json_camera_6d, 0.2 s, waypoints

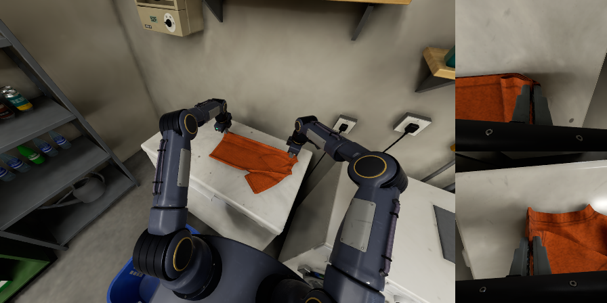R 338 17 827, 6 57 82, -52 72 -46, 5. L -9 -122 945, 17 42 89, 50 -82 29, 3. Base. Head 20 49. Camera 686, 0 -66 -75
{"right": {"position": [0.338, 0.017, 0.827], "rotation": [0.850, 0.398, -0.345, -0.523, 0.715, -0.464], "gripper": 0.005}, "left": {"position": [-0.009, -0.122, 0.945], "rotation": [-0.853, -0.393, 0.343, 0.495, -0.819, 0.292], "gripper": 0.003}, "base": [0.000, 0.000, 0.000], "head": [0.351, 0.849]}

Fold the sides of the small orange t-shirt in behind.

{"right": {"position": [0.331, 0.014, 0.808], "rotation": [0.851, 0.398, -0.344, -0.523, 0.710, -0.471], "gripper": 0.006}, "left": {"position": [-0.015, -0.124, 0.927], "rotation": [-0.853, -0.394, 0.343, 0.500, -0.804, 0.320], "gripper": 0.000}, "base": [0.000, 0.000, 0.000], "head": [0.351, 0.848]}
